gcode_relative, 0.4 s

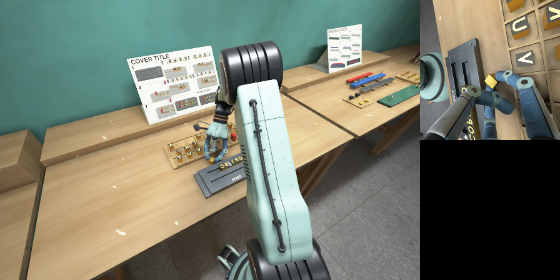R 313 -227 26, -18 55 -81, 29 -76 -58, 29, tips 0 29 103, 18 10 148, -17 10 148. Base. Camera 28 146 577, 45 -57 -69, -78 -62 0

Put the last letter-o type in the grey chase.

G91 G1 X0.0 Y0.0 Z0.0 A0.0 B0.0 C0.0 S11.3
M100 (index) -6.7 -3.9 -2.9
M100 (middle) 5.7 -3.5 -2.1
